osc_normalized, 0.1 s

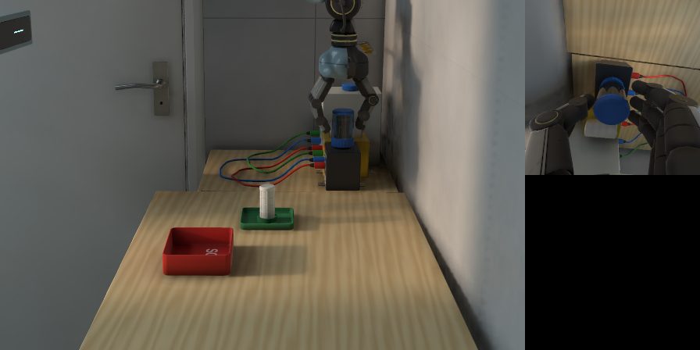R 903 263 156, 0 1 -100, -99 -16 0, 61, tips 0 -43 176, 30 41 178, 0 41 178, -30 40 178. Base. Camera 953 -1756 585, -11 96 -27, 99 12 0

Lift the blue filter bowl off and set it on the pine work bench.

[0.000, 0.000, 0.000, -0.001, -0.001, -0.008, 0.21, 0.000, 0.000, 0.000, 0.000, 0.000, 0.000, 0.000, 0.000, 0.000, 0.000, 0.000, 0.000, 0.000, 0.000, 0.000]
